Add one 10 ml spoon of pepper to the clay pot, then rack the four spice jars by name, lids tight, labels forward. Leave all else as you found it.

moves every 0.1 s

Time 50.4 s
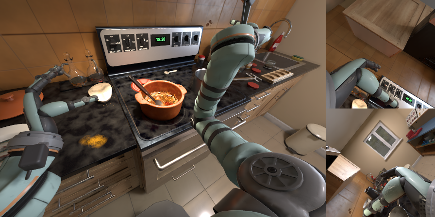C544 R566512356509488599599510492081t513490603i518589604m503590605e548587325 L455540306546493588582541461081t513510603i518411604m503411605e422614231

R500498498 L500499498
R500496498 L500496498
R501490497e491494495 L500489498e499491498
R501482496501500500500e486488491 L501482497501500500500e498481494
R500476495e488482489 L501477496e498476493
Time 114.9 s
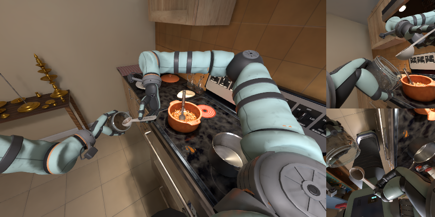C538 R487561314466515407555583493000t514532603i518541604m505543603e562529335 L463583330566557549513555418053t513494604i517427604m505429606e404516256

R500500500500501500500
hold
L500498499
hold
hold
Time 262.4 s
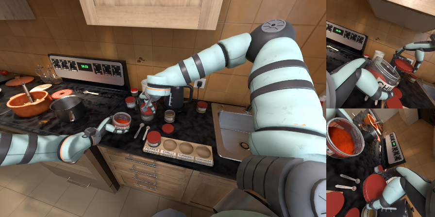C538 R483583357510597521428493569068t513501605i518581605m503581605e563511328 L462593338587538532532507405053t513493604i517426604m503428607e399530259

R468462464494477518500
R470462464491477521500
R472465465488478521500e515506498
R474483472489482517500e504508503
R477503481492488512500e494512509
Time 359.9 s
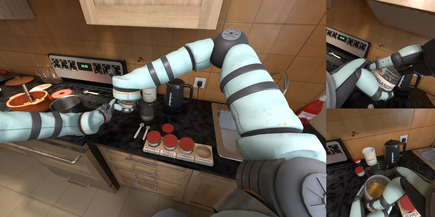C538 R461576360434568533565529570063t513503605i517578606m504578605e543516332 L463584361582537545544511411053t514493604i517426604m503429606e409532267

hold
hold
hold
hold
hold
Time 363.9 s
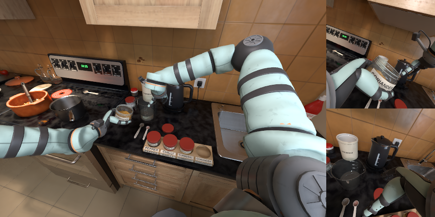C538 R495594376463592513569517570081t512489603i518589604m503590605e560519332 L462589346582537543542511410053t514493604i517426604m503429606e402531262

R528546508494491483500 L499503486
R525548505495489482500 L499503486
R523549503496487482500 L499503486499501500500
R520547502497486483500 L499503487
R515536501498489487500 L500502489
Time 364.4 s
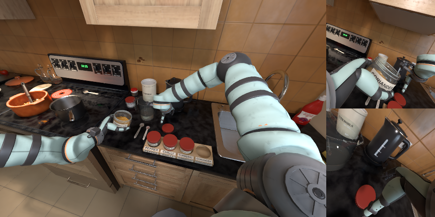C538 R509621379494600500555503584081t512489603i518589604m503590605e555530337 L462592340583537542541510409053t514493604i517426604m503429606e400531260

R511524499499493491500 L500500492
R506511498 L500499495
R501501498501499499500
hold
hold
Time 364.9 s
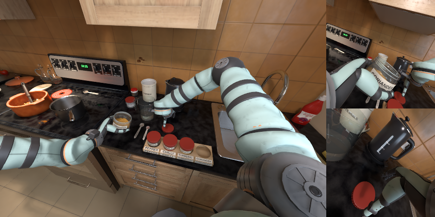C538 R511626379500600500551500586081t512489603i518589604m503590605e552533338 L462592338583538541541510409053t514493604i517426604m503429606e399531259

R500498499
hold
R501498499 L500498499
hold
hold
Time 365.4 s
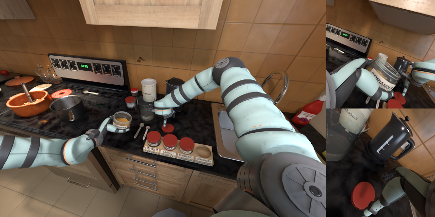C538 R512626379500600500551500586081t512489603i518589604m503590605e552533338 L462592339583537541541510409053t514493604i517426604m503429606e399531259

R500498499
hold
hold
hold
hold
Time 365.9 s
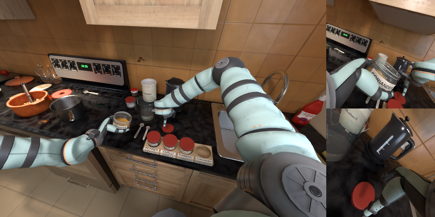C538 R512626379500600500551500586081t512489603i518589604m503590605e552533338 L462592339583537541541510409053t514493604i517426604m503429606e399531259

R501512499
R501525500
R500528500 L500498499
R500526499
R500521498
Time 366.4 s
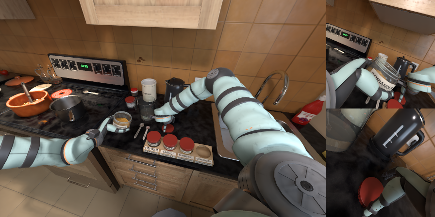C538 R512640379500600500551500586081t512489603i518589604m503590605e549542339 L462592339583538541541510409053t514493604i517426604m503429606e399531259

R501514498
R501506498
hold
Rm500499500
hold
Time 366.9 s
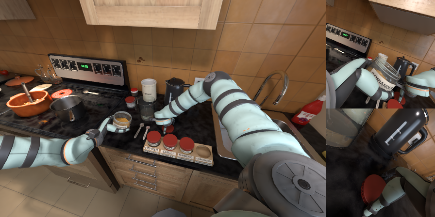C538 R512642379500600500551500586081t512489603i518589604m504591605e548545340 L462592339583537541541510409053t514493604i517426604m503429606e399531259

Rt500503501i500497501m500496501
R500499499t500505501i500495501m500493500
Ri500493501
Rt500506500i500494500
Rt500506500i500495500m500493501
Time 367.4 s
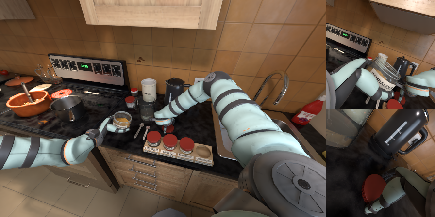C538 R512642379500600500551500586076t512495604i518582605m504587604e548545340 L462592339583537541541510409053t514493604i517426604m503429606e399531259

Rt500502500i500499500m500493501
Rm500493501
Rt500500501m500493501
hold
hold
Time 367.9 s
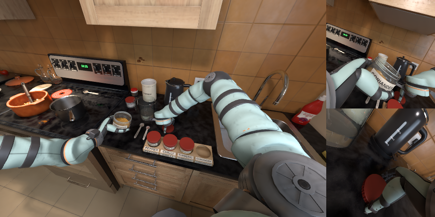C538 R512642380500600501551499586075t512495604i518582605m504583605e548545340 L462592339583537541541510409053t514493604i517426604m503429606e399531259

Rt500501500m500494500
hold
Rm500494500
Rm500494501
Rm500494501
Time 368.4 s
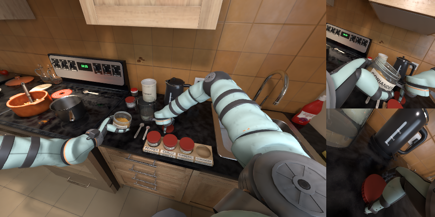C538 R512642380500600501551499586074t512495604i518582605m504580605e548545340 L462592339583537541541510409053t514493604i517426604m503429606e399531259

Rt500503501i500498501m500499501
Rt501519502i499488501m500494500
Rt502536499i499477500m500488499
R500498498t502546494i499469498m500482499
R500490498
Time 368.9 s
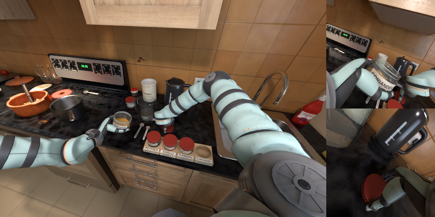C538 R512642379500600500551500586068t513499605i518580605m503579605e548545340 L462592339583537541541510409053t514493604i517426604m503429606e399531259

R500479498
R498465497500498500500
R495455494501495501500
R487451486503486502500
R480451478504478503500
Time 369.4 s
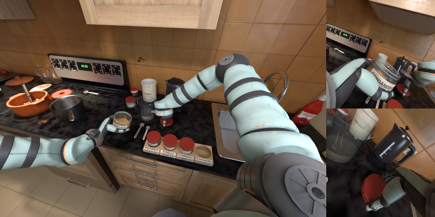C538 R508621375497600503537498593068t512499605i518580605m503579605e554531337 L462592339583537541541510409053t514493604i517426604m503429606e399531259

R475452473504473505500
R471453471504470506500
R470454470504469506500
R470454470503469506500e519480486
R469454471503470506500
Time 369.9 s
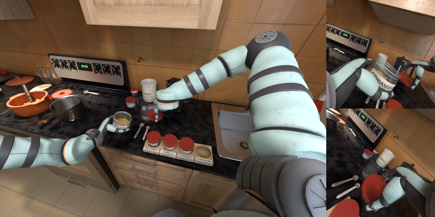C538 R491595360483598505482492598068t512499605i518580605m503579605e566517330 L462592339583537541541510409053t514493604i517426604m503429606e399531259

R468454470503471506500
R467455470503472506500
R467455470503473505500
R467456470503474505500
R467460471503476506500e495487494
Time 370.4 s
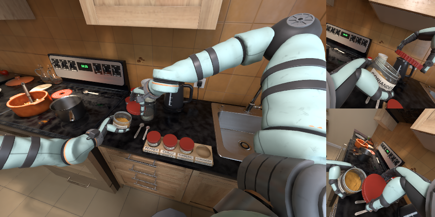C538 R473572344473596500437482576068t512499605i518580605m503579605e570509324 L462592339583537541541510409053t514493604i517426604m503429606e399531259

R470479477502481505500
R474500484501487503500
R482512491500493502500
R491513497
R497508499
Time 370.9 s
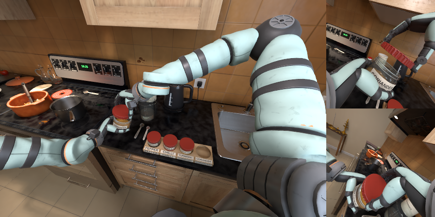C538 R464574338469595497427478564068t512499605i518580605m503579605e564510326 L462593339583537541541510409053t514493604i517426604m503429606e399532259

hold
hold
hold
R501506500497499502500
R500514501495498504500
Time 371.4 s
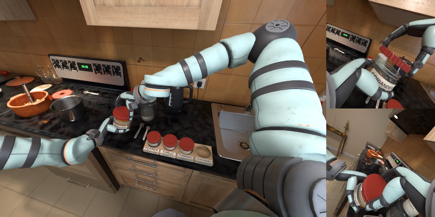C538 R464576339467594494426478564068t512499605i518580605m503579605e564512328 L462593339583537541541510409053t514493604i517426604m503429606e399532260

R499514501497499503500
R498510499
R497507497
R497504497
R498503497
